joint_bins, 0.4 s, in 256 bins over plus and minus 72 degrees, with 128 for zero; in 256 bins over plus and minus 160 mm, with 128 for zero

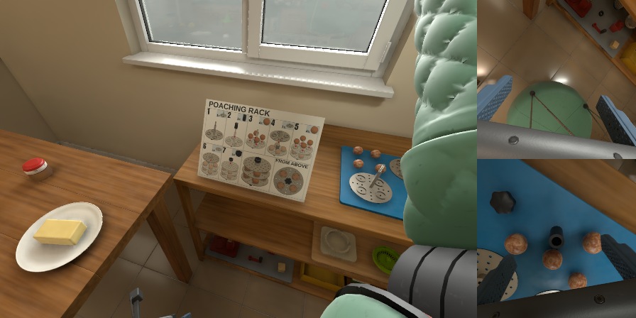R joints 123 33 109 113 74 46 45, 210 -857 899, 0 0 -100, 0 100 0, 110. L joints -33 5 -17 143 5 -90 4, 332 95 692, 27 -25 -93, -26 -95 18, 110. Torso joints 673. Base. Camera 131 -38 1438, 68 -29 -68, -39 -92 0

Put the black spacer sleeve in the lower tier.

125 132 134 127 132 123 125 98 128 128 128 128 128 128 128 255 128 128 128 128
